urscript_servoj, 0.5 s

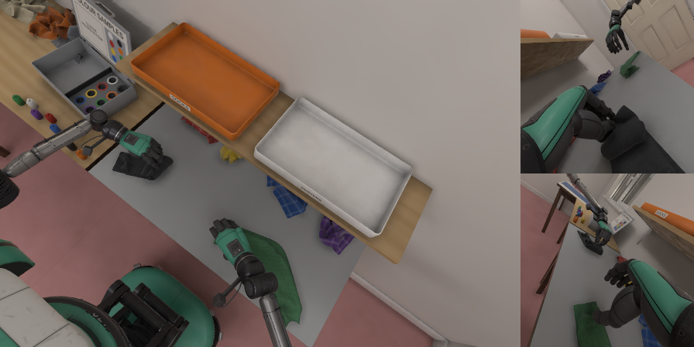R joints 72 68 -81 123 100 -29 -32, 430 -75 123, 12 32 -94, 32 88 34, 60, tips 15 9 124, 21 84 125, 4 85 125, -13 85 122, -28 86 110. L joints 41 58 -41 70 135 -74 -97, 507 284 53, 10 -50 -86, -15 85 -51, 0, tips 15 -39 125, 22 -55 127, 3 -52 126, -13 -47 121, -28 -49 109. Torso joints 223. Base. Camera 322 -179 978, 38 15 -91, 58 -81 11
servoj([1.2548, 1.1923, -1.4069, 2.1399, 1.7428, -0.5039, -0.5627]) # right
rq_move(96) # right
set_thumb([0.015, 0.009, 0.124]) # right
set_index([0.021, 0.084, 0.125]) # right
set_middle([0.004, 0.085, 0.125]) # right
set_ring([-0.013, 0.085, 0.122]) # right
set_little([-0.028, 0.086, 0.110]) # right
servoj([0.7234, 1.0044, -0.7101, 1.2181, 2.3641, -1.2855, -1.6910]) # left
rq_move(255) # left
set_thumb([0.015, -0.039, 0.125]) # left
set_index([0.022, -0.055, 0.127]) # left
set_middle([0.003, -0.052, 0.126]) # left
set_ring([-0.013, -0.047, 0.121]) # left
set_little([-0.028, -0.049, 0.109]) # left
set_torso([0.223])
set_base([0.000, 0.000, 0.0000])

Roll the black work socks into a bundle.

servoj([1.2517, 1.1911, -1.4085, 2.1375, 1.7436, -0.5019, -0.5666]) # right
rq_move(95) # right
set_little([-0.027, 0.086, 0.109]) # right
servoj([0.5093, 0.9500, -0.5001, 1.1409, 2.5426, -1.2983, -1.8164]) # left
set_thumb([0.021, -0.085, 0.098]) # left
set_index([0.018, -0.024, 0.111]) # left
set_middle([0.005, -0.038, 0.119]) # left
set_torso([0.225])
set_base([0.000, 0.000, -0.0002])
